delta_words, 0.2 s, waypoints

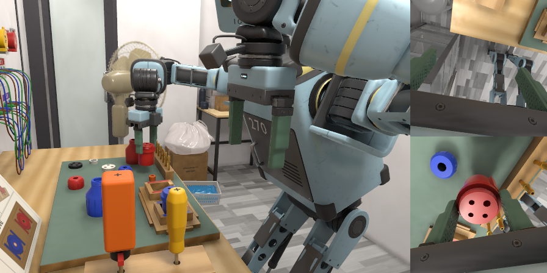R -172 276 889, 0 100 0, 46 -1 89, 57. L 80 126 433, 1 100 0, -37 0 93, 110. Base. Camera 383, 1 25 97, 100 -5 0

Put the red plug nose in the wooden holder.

R right 20 up 11 near 47 cw 21 close 10 L right 0 tipaway 0 B500500500
